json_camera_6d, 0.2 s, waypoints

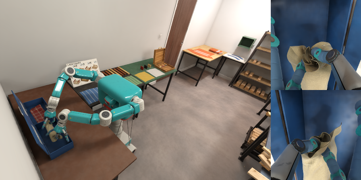R -730 273 1191, -41 86 30, 91 36 21, 0, tips 0 1 121, 76 0 122, 0 14 121, -75 0 122. L -596 366 1090, -40 87 28, 7 33 -94, 1, tips 0 -1 122, 83 0 119, 0 -16 121, -75 0 122. Base. Camera 1116, 15 -81 -56
{"right": {"position": [-0.730, 0.273, 1.191], "rotation": [-0.069, -0.355, 0.932, 0.909, 0.364, 0.205], "gripper": 0.000, "thumb": [0.000, 0.001, 0.121], "index": [0.076, 0.000, 0.122], "middle": [0.000, 0.014, 0.121], "ring": [-0.075, 0.000, 0.122]}, "left": {"position": [-0.596, 0.366, 1.090], "rotation": [0.913, 0.357, 0.197, 0.073, 0.333, -0.940], "gripper": 0.001, "thumb": [0.000, -0.001, 0.122], "index": [0.083, 0.000, 0.119], "middle": [0.000, -0.016, 0.121], "ring": [-0.075, 0.000, 0.122]}, "base": [0.000, 0.000, 0.000]}

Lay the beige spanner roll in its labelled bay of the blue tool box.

{"right": {"position": [-0.731, 0.296, 1.204], "rotation": [-0.071, -0.350, 0.934, 0.910, 0.361, 0.205], "gripper": 0.000, "thumb": [0.000, 0.023, 0.103], "index": [0.076, 0.000, 0.122], "middle": [0.000, -0.019, 0.095], "ring": [-0.075, 0.000, 0.122]}, "left": {"position": [-0.601, 0.386, 1.107], "rotation": [0.911, 0.362, 0.198, 0.071, 0.334, -0.940], "gripper": 0.000, "thumb": [0.000, -0.025, 0.101], "index": [0.085, 0.000, 0.118], "middle": [0.000, 0.017, 0.097], "ring": [-0.075, 0.000, 0.122]}, "base": [0.000, 0.000, 0.000]}
